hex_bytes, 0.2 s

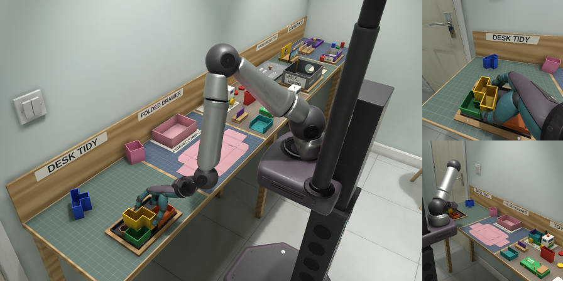R -175 845 758, -43 80 -42, -80 -12 59, 54, tips 14 9 124, 23 79 125, 7 78 125, -10 43 56, -22 41 51. Base. Camera 916, 2 58 81, 100 -4 0

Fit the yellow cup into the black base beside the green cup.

7B97EE86380080080096C800800800800800800800800800800800800800800800800800800
